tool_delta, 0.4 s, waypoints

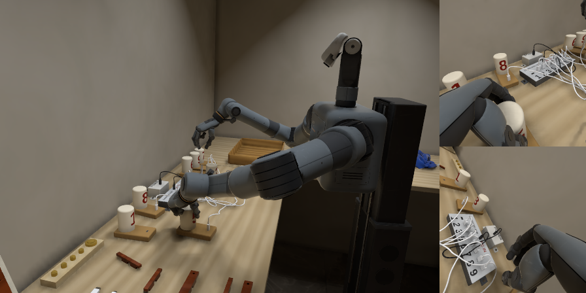R -69 402 1490, -13 99 5, -95 -11 -28, 20, tips 17 29 123, 25 65 125, 6 65 124, -13 40 67. L -97 532 1067, 27 87 42, 86 -3 -50, 45, tips 16 -12 124, 26 -70 124, 6 -76 125, -14 -43 56. Base. Camera 607, 1 26 97, 100 -3 0

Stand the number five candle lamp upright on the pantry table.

R500500500500500500501t500499500i500501500m500500500r500499499 L501500501499495499485t503479498i500505499m500516495r500500500 B500500500
